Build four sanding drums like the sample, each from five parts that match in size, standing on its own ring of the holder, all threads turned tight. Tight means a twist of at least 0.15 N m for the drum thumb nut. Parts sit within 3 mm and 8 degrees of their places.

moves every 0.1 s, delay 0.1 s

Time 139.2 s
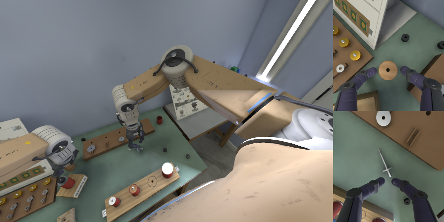C543 R462634326500600500560501580014t500484646i500515646e509534327 L378644303452587512524499597049t500533646i500467646e407553250

R497501500501547500500i500501500
R497501499501548500500
R496501499500547500500
R496501499500548500500
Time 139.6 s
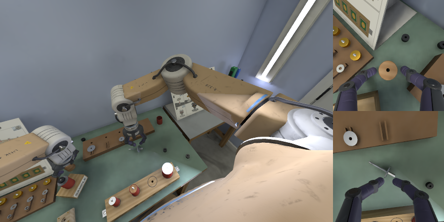C543 R461635326500600500598500520016t500483646i500516646e509540327 L378644303452587512524499597049t500533646i500467646e407553250

R497501499500547500500
R497501499501548500500e493507495
R497501500501549500500e492502494
R497501500500548500500
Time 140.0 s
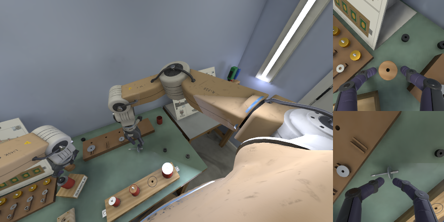C543 R459636326500600501587500451016t500483646i500516646e508544326 L378644303452587512524499597049t500533646i500467646e407552250

R497501499500548500500e492504494
R498501499500547500500
R497500500501546500500e494502493
R498501499500541500500
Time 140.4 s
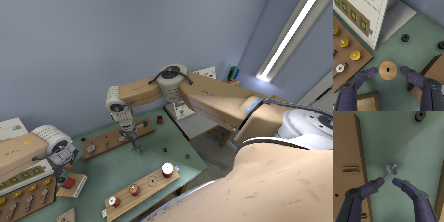C543 R457637327500600500541500409016t500483646i500516646e506545324 L378644303452587512524499597049t500533646i500467646e407552250

R498500499500532500500
R500500499500521500500e496501496
R501499499500511500500
hold
